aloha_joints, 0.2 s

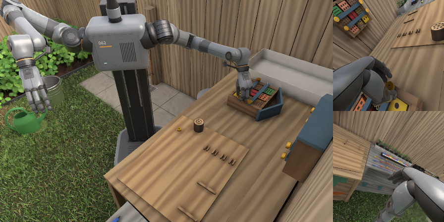R joints 51 126 -34 143 108 -46 28, 451 -260 353, 0 1 -100, 94 34 0, 96, tips 17 -13 122, 29 106 123, 6 107 125, -18 107 121. L joints -49 33 52 118 75 -66 -24, 212 623 99, 0 -2 -100, -99 -16 0, 33, tips 17 -22 123, 26 -72 124, 6 -71 125, -13 -40 66. Torso joints 662. Base. Camera 1196 232 946, -73 -1 -68, 3 100 -5
[-0.854, 0.575, 0.909, 2.051, 1.309, -1.155, -0.427, 0.34, 0.017, -0.022, 0.123, 0.026, -0.072, 0.124, 0.006, -0.071, 0.125, -0.013, -0.040, 0.066, 0.891, 2.196, -0.590, 2.500, 1.892, -0.803, 0.491, 1.00, 0.017, -0.013, 0.122, 0.029, 0.106, 0.123, 0.006, 0.107, 0.125, -0.018, 0.107, 0.121, 0.662, 0.000, 0.000, 0.000]

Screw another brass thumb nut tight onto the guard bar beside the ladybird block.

[-0.821, 0.455, 0.826, 2.179, 0.870, -1.122, 0.105, 0.34, 0.017, -0.022, 0.123, 0.026, -0.071, 0.124, 0.006, -0.071, 0.125, -0.013, -0.040, 0.066, 0.889, 2.194, -0.590, 2.500, 1.889, -0.803, 0.493, 1.00, 0.017, -0.013, 0.122, 0.029, 0.106, 0.124, 0.006, 0.107, 0.125, -0.018, 0.107, 0.121, 0.662, 0.000, 0.000, 0.000]
